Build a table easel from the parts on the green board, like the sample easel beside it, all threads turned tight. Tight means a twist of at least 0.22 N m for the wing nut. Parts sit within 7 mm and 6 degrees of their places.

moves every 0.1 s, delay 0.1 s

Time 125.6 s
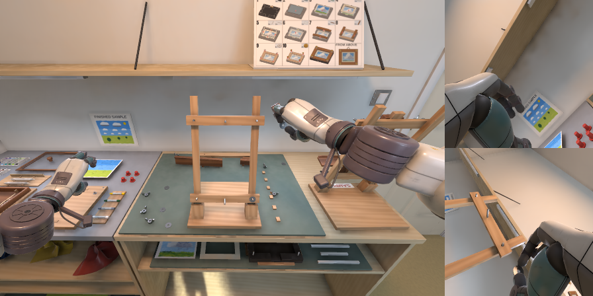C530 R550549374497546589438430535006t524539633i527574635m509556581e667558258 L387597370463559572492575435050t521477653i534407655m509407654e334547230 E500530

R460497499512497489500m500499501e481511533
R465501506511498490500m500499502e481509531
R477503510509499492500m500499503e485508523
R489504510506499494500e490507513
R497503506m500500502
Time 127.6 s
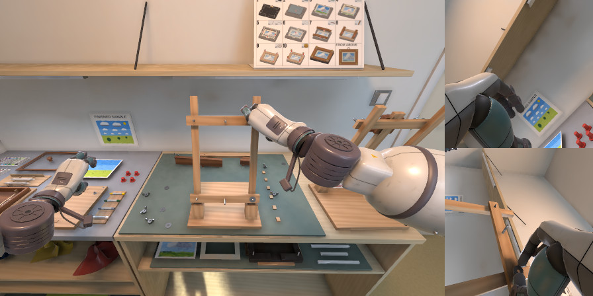C530 R533549380501526596424438518006t525539633i527574636m509555584e657565275 L387598370463559572492575434050t521477653i534407655m509407654e334547230 E500530

R500501503
R500501503
hold
hold
hold
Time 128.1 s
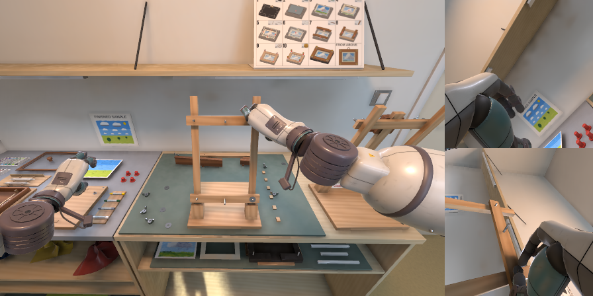C530 R532550382501526596424438518006t525539633i527574636m509555584e656566276 L387598370463559572492575434050t521477653i534407655m509407654e334547230 E500530

R500501502
R500501504
R500501504
hold
hold
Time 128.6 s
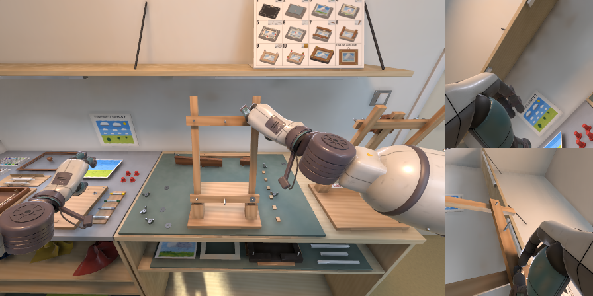C530 R532550383501526596424438518006t525539633i527574636m509555584e656566276 L387598370463559572492575434050t521477653i534407655m509407654e334547230 E500530

hold
Rt500501499i500499499
R499500500t500500499i500499500
Rt500499500i500501500
R500499499
R500498493t500498500i500502500
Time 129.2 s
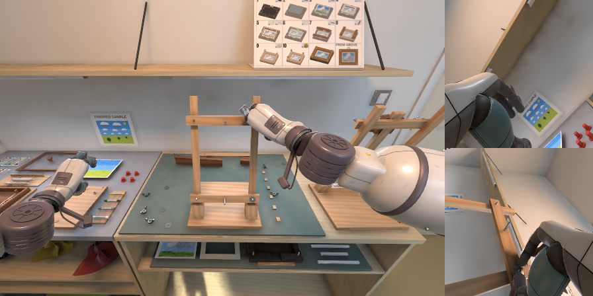C530 R532550383501526596424438518006t524538633i527574636m509555585e655566276 L387598370463559572492575434050t521477653i534407655m509407654e334547230 E500530

R501496486t500498500i500503500
R501496483t500495500i499507500m500500503
R500496484t500493500i499509500m500500505e504493495
R500498490t500493500i499508500m500500506
Rt500497500m500500505
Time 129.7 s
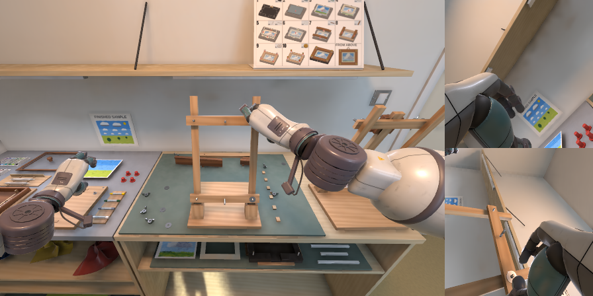C530 R532548376501526597424438517018t524531633i526584636m509554589e658564274 L387597370463559572492575435050t521477653i534407655m509407654e334547230 E500530

hold
Rm500500502
R501500499500501500500
R508501491498504501500
R517503484496507503500
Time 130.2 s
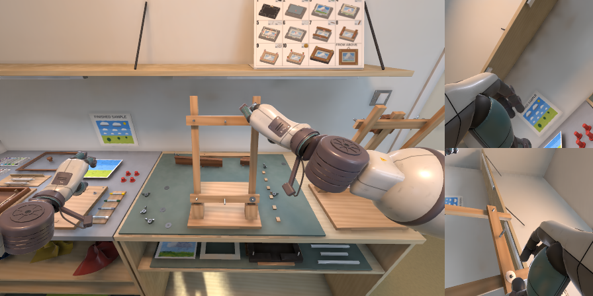C530 R533548375502527596424438519019t524530633i525586636m509554593e658564273 L387598370463559572492575434050t521477653i534407655m509407654e334547230 E500530

R526506480495510505500
R533509482493513507500
R535515492493515509500e509501485
R535521503493515510500e504503490
R533527514493515510500
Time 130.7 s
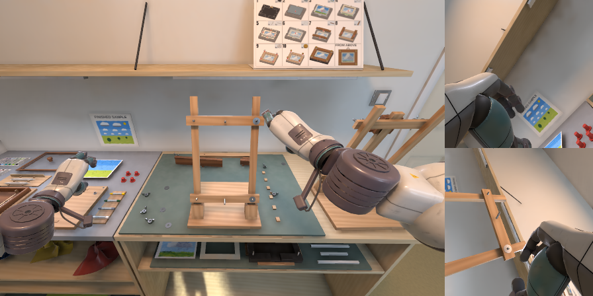C530 R549554368517538591438432540020t524530633i525586636m509554593e663564265 L387597370463559572492575435050t521477653i534407655m509407654e334547230 E500530

R533530521494514511500
R532532525494514511500
R530533527494514511500
R528533530494513511500e493513508
R527533532495513511500e492512509
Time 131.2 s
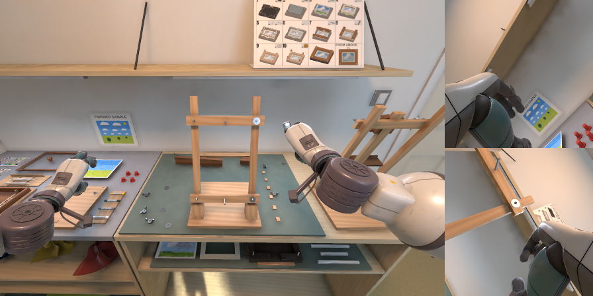C530 R567571379529554579466429561020t524530633i525586636m509554593e662570264 L387597370463559572492575434050t521477653i534407655m509407654e334547230 E500530

R526532533495513511500e491512511
R525532533494512511500
R524534534493512512500
R524532536493512512500
R522532537493512512500
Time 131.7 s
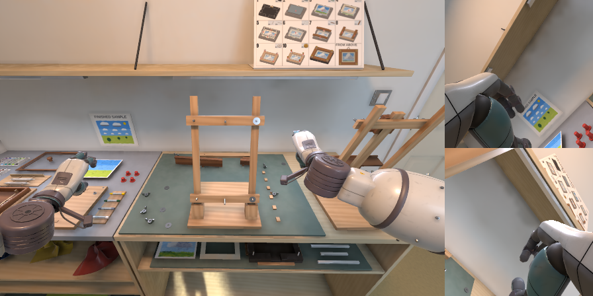C530 R581589396532569565496432574020t524530633i525586636m509554593e657577269 L387597370463559572492575434050t521477653i534407655m509407654e334547230 E500530

R521532538493512512500e483511520
R519530539493512512500e481510522
R517529539492512511500e478510524
R515529540491511511500e475510526
R513528542491511511500e472509528
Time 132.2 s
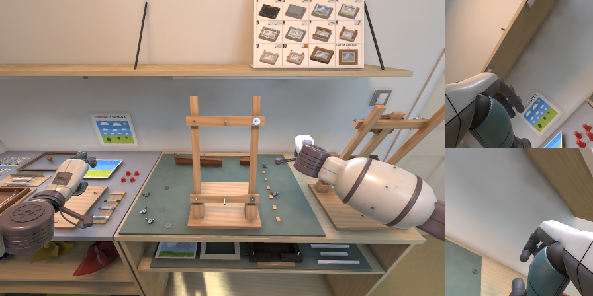C530 R591607415528584547527446580020t524530633i525586636m509554593e648583280 L387598370463559572492575434050t521477653i534407655m509407654e334547230 E500530

R509526543491511512500e468507532
R506524543491511511500e464504534
R503523544490510510500e459502536
R500521544489510510500e453498539
R497522543489509510500e449494540
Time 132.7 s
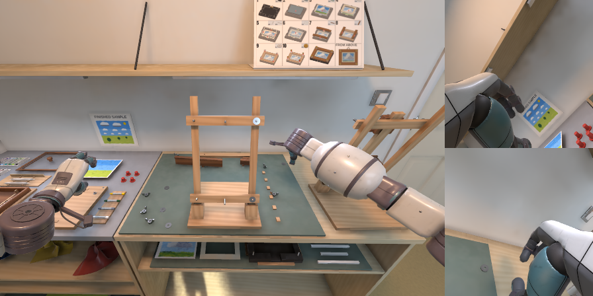C530 R595622437516595525552470580020t524530633i525586636m509554593e630586297 L387598370463559572492575434050t521477653i534407655m509407654e334547230 E500530

R496522541489509510500
R495523535489508509500
R495523527490507507500
R496519516492505505500
R498514508495503503500
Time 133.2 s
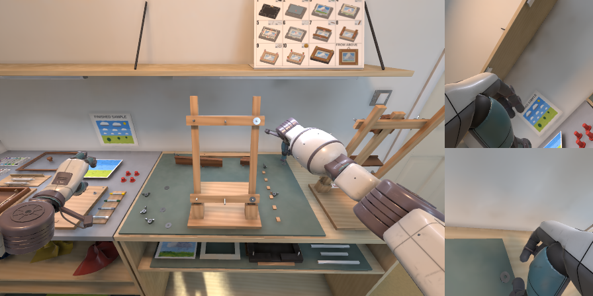C530 R593635453501600502566498575020t524530633i525586636m509554593e601581316 L387598370463559572493575434050t521477653i534407655m509407654e334547230 E500530

R499507503
hold
hold
R501500500500500500500
hold
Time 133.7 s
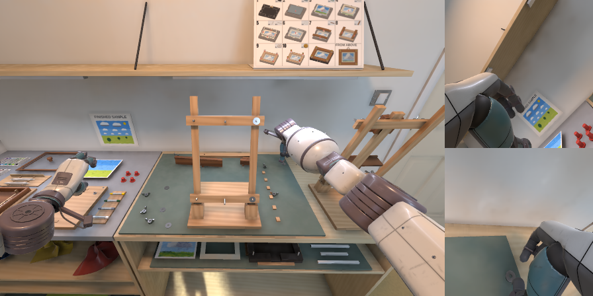C530 R592638454499600500568501574020t524530633i525586636m509554593e593579320 L387597370463559572492575435050t521477653i534407655m509407654e334547230 E500530

hold
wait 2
R498507500
R497515501500500501500
R498518501
R499513501
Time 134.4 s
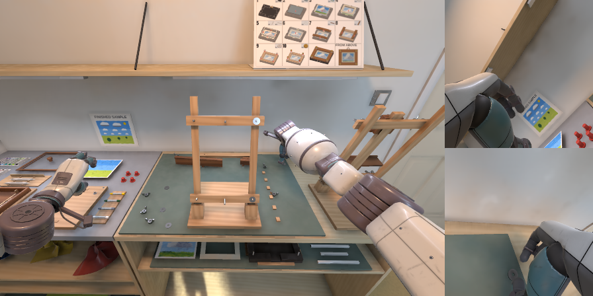C530 R591641454498600499568502574020t524530633i525586636m509554593e592580320 L387598370463559572492575434050t521477653i534407655m509407654e334547230 E500530

R499510500
R500507499
R500504500
R500501500
hold
